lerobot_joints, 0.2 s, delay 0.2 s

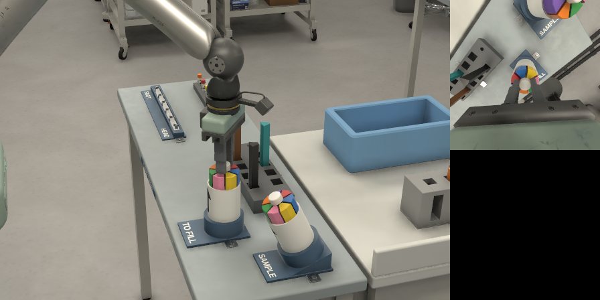R joints -11 40 -36 95 27 54 3, 572 -139 160, 0 0 -100, -62 -78 0, 23. Torso joints 542. Base. Camera 238 -1338 859, 24 85 -47, 96 -27 0
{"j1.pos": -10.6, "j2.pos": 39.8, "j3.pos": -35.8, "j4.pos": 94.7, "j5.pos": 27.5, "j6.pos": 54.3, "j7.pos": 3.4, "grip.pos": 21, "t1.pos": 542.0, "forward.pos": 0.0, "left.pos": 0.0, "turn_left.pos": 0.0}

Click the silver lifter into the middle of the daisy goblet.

{"j1.pos": -10.7, "j2.pos": 39.3, "j3.pos": -36.0, "j4.pos": 94.4, "j5.pos": 26.9, "j6.pos": 55.2, "j7.pos": 3.8, "grip.pos": 0, "t1.pos": 541.7, "forward.pos": 0.0, "left.pos": 0.0, "turn_left.pos": 0.0}
